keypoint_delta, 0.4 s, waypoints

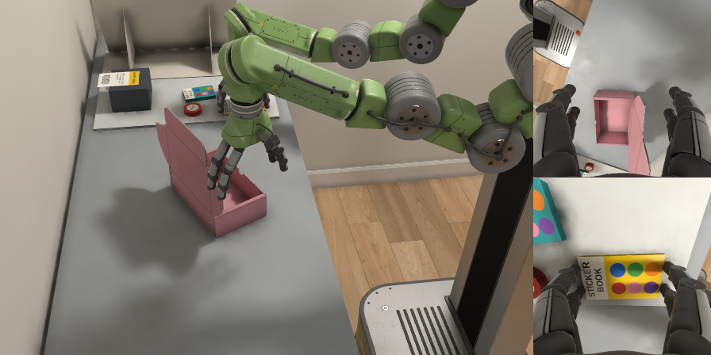R -66 963 1517, 0 100 0, 99 0 17, 115, tips 19 -66 149, 18 65 149, -18 65 149, -18 -66 148. L -35 775 955, 0 100 -1, -81 0 -59, 126, tips 19 74 147, 18 -74 147, -18 -73 147, -18 74 147. Base. Camera 987, 0 63 77, 100 0 0

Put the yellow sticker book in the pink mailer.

R500476500514500503485500497t500509502i500486503m500485503r500516503 L500500500t500500500i500501500m500500500r500500500 B500500500
